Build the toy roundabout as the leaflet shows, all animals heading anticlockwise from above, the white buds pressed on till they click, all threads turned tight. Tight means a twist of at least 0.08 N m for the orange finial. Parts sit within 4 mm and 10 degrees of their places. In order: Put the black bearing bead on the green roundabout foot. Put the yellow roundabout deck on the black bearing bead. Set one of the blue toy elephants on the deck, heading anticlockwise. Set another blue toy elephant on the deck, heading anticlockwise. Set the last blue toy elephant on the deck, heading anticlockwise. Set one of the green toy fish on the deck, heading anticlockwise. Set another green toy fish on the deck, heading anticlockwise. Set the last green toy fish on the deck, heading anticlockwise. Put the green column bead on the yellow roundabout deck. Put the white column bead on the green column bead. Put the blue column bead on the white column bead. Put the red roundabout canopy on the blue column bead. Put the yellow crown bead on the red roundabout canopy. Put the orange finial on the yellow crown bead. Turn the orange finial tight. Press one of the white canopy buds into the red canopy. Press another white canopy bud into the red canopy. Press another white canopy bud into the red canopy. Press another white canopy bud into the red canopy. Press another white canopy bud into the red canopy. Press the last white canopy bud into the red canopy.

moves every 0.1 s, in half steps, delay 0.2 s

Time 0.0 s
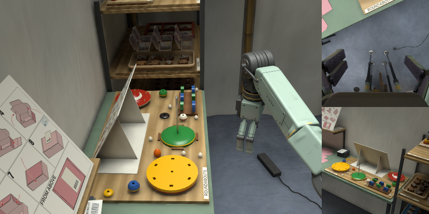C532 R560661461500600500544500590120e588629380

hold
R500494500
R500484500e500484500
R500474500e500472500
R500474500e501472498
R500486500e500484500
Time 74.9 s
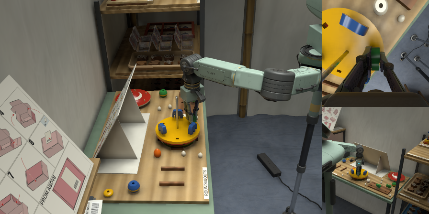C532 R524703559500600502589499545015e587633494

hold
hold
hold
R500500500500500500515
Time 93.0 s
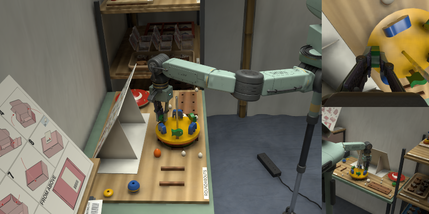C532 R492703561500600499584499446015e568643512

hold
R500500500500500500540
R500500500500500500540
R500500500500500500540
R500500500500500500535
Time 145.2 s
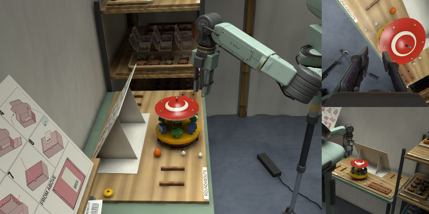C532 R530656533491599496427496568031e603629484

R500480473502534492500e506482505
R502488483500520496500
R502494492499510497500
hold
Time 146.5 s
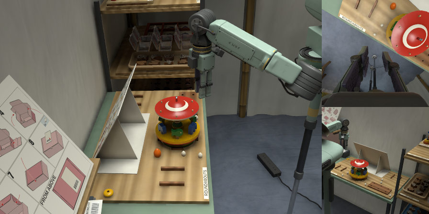C532 R528649517499600500454500589031e602625478

B527537516
B529540517
B530541518
R498502499 B529540517
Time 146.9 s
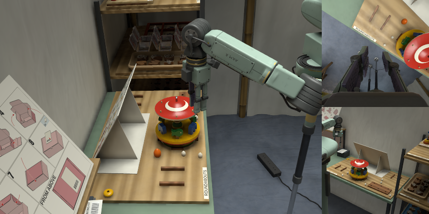C532 R522650493499600500450500587031e597625458

B528538516
B526535515
B522530513
B518525511
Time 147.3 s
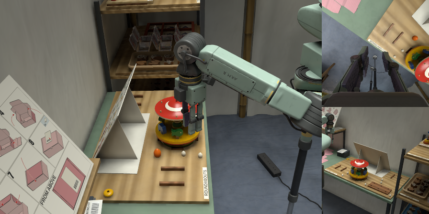C532 R515650465499600500446500584031e593625434

B514519509
B510513506
B505506503
hold
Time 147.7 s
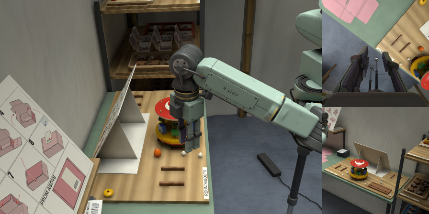C532 R512650446500600500443500582031e591625418

hold
hold
hold
hold
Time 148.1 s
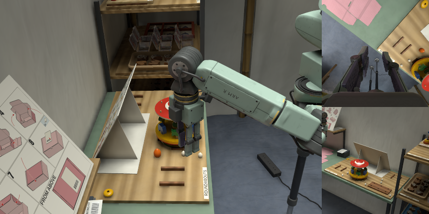C532 R512650443499600500442500582031e590625416

hold
R494506504500498500517
R483516507500494500500
R466530514500488500500
R450544520500482500500
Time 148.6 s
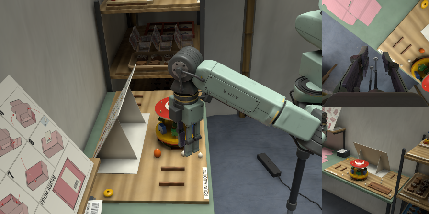C532 R511650444499600500442500581032e590625416

R437558527500476500500
R426568532500472500500
R420572534499472502500
R420572534499472502500
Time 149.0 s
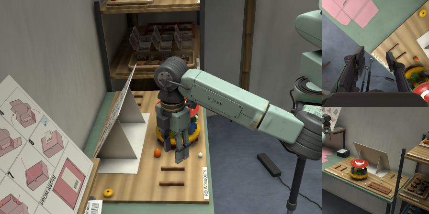C532 R501659448500600500432500573048e582627418

R422572535501470503500
R422570535501470503500
R419572536500470500500
R420570534499472502500
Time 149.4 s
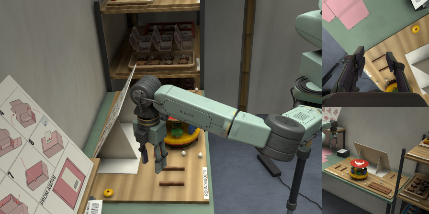C532 R484675455500600500418500557048e567633424

R421570532499472502500
R420572534501470503500
R420572534501470503500
R420570534499472502500
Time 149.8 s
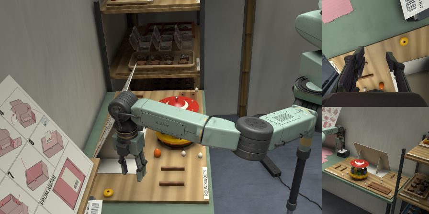C532 R467690462501600500407501537048e552641435

R426566532499474502500
R434560529499476502500
R453542519498482504500
R470524512498490504500
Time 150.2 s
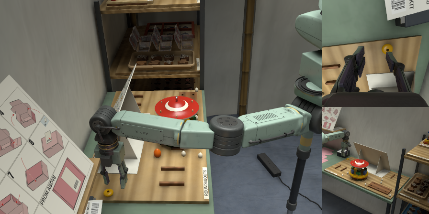C532 R450706469501600500401501517048e538650452

R482512504499494502500
R489510504500496500500
hold
R497502501
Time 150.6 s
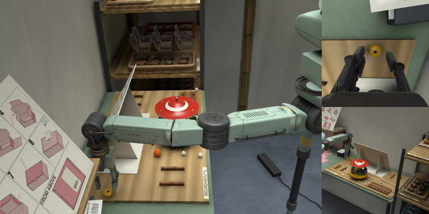C532 R443712472501600500400501507048e532654465

hold
hold
R504514500
R507526499501500503500
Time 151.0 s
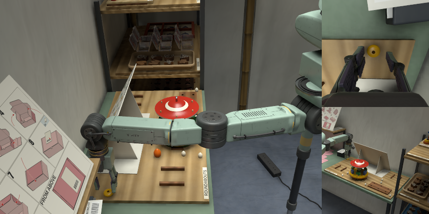C532 R442713473501600500400501507048e532655467

R505530498
R503526499
R502516501
hold
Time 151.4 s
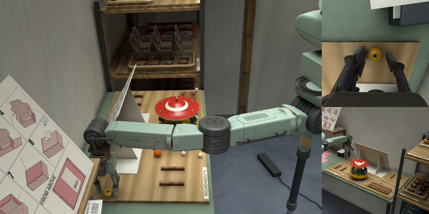C532 R443718472499600500400499507048e533657462

hold
hold
R500500500500500500484
hold
hold
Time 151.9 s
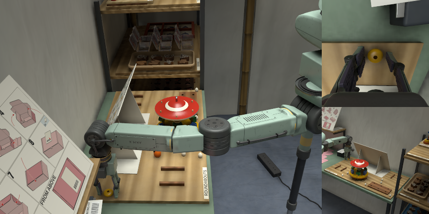C532 R443719472499600500400499507048e533657461

hold
hold
hold
R500490500
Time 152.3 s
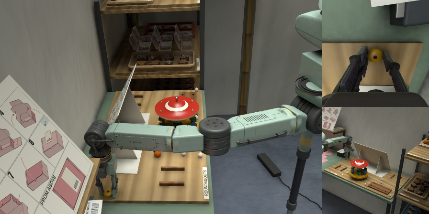C532 R443719472499600500400499507034e533657461

R500472500
R510454498500506500500
R526444497500518500500
R545436496500534500500
R561432499500552500500
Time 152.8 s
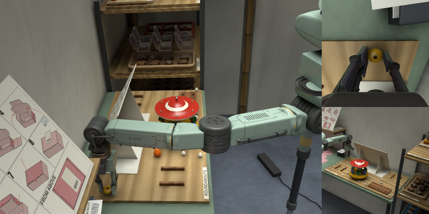C532 R444714472499600500400499508034e534655460

R571432511501564498500
R573434532501572498500
R569444550499568497500
R566448565499564497500
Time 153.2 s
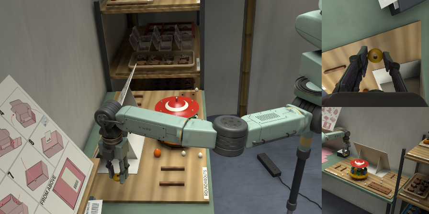C532 R456699473499600500410499543034e543646445

R561452571501562498500
R557456578501564498500
R556458580501564498500
R556458580501564498500
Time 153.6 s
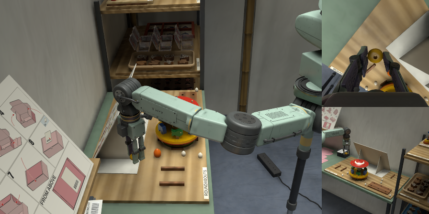C532 R470688486499600500441499581034e548639440

R554456581501556498500
R553456582501536498500
R553456582501522498500
R552456580500518500500
